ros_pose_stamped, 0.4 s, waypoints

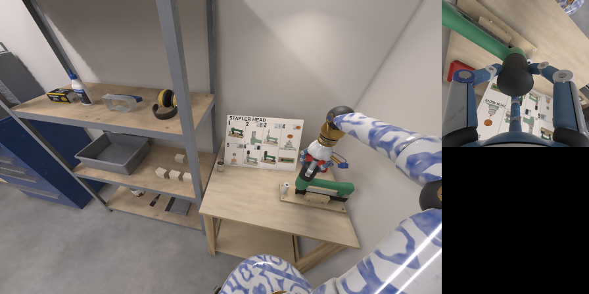R 552 -48 215, 0 0 -100, -17 99 0, 51, tips 0 -33 145, 28 16 145, -30 17 146. Head 18 42. Camera 19 177 733, 71 23 -67, 31 -95 0
pose: {position: {x: 0.5524, y: -0.0480, z: 0.2148}, orientation: {x: -0.085, y: 0.996, z: 0.000, w: 0.000}}
gripper: {position: 0.0509}
thumb: {thumb_x: 0.0000, thumb_y: -0.0333, thumb_z: 0.1452}
index: {index_x: 0.0284, index_y: 0.0162, index_z: 0.1454}
middle: {middle_x: -0.0298, middle_y: 0.0169, middle_z: 0.1460}
head: {pan: 0.316, tilt: 0.733}

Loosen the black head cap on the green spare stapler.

pose: {position: {x: 0.5534, y: -0.0480, z: 0.2156}, orientation: {x: -0.506, y: 0.862, z: 0.000, w: 0.004}}
gripper: {position: 0.0363}
thumb: {thumb_x: 0.0000, thumb_y: -0.0071, thumb_z: 0.1341}
index: {index_x: -0.0039, index_y: -0.0019, index_z: 0.1272}
middle: {middle_x: 0.0033, middle_y: -0.0039, middle_z: 0.1270}
